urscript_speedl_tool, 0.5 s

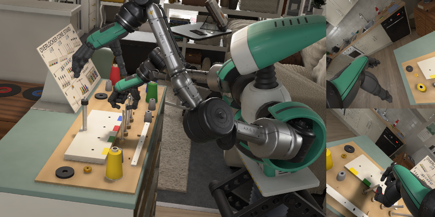R -93 626 1292, -6 100 -1, -100 -6 -4, 9, tips 18 30 106, 18 63 108, 7 44 75, -10 40 67, -22 39 60. L -132 376 996, 0 100 0, 99 0 15, 96, tips 15 12 123, 21 -106 124, 4 -106 125, -13 -107 122, -28 -104 102. Base. Camera 1627, 3 43 90, 100 -8 0

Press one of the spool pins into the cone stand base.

speedl(in_tool([0.001, -0.003, 0.040, 0.00, 0.00, 0.00]), a=5) # right
rq_move(232) # right
set_thumb([0.000, 0.000, 0.000]) # right
set_index([0.000, 0.000, 0.000]) # right
set_middle([0.000, 0.000, 0.000]) # right
set_ring([0.000, 0.000, -0.002]) # right
set_little([0.000, 0.000, 0.000]) # right
speedl(in_tool([0.000, 0.000, 0.000, 0.00, 0.00, 0.00]), a=5) # left
rq_move(0) # left
set_thumb([0.000, 0.000, 0.000]) # left
set_index([0.000, 0.000, 0.000]) # left
set_middle([0.000, 0.000, 0.000]) # left
set_ring([0.000, 0.000, 0.000]) # left
set_little([0.000, 0.000, 0.000]) # left
set_base([0.000, 0.000, 0.000])
